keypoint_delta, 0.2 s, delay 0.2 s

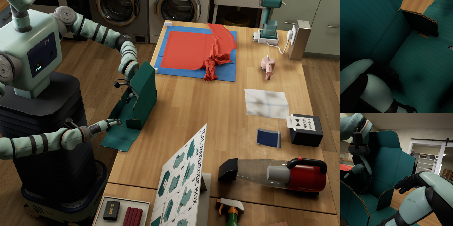R -230 998 1023, 37 65 66, 84 -53 6, 73, tips 12 -4 105, 18 82 106, 3 82 105. L -143 1038 1196, -33 93 16, -84 -37 40, 60, tips 13 -3 105, 17 -74 106, 3 -76 105. Base. Camera 1966, 1 67 74, 100 -2 0

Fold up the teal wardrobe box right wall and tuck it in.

R501504543514501497504487503t500500500i500500500 L502511502488492505502504499t500499500i501485497m500497501 B500500500
